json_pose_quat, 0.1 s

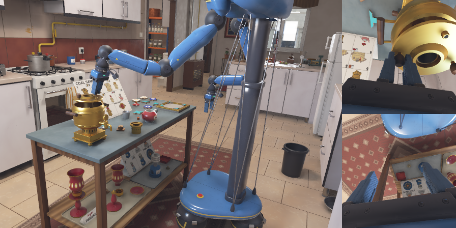R 208 -188 801, 5 0 -100, 0 100 0, 94. L 554 609 1018, 34 3 -94, -5 100 1, 20. Base. Camera -482 1566 1330, 48 -82 -30, -86 -52 5
{"right": {"position": [0.208, -0.188, 0.801], "rotation": [0.027, 0.000, 1.000, -0.001], "gripper": 0.094}, "left": {"position": [0.554, 0.609, 1.018], "rotation": [0.172, -0.023, 0.985, 0.009], "gripper": 0.020}, "base": [0.000, 0.000, 0.000]}

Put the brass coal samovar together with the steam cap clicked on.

{"right": {"rotation": [0.027, 0.000, 1.000, -0.002]}, "left": {"position": [0.554, 0.609, 1.014], "rotation": [0.173, -0.023, 0.985, 0.012], "gripper": 0.009}}
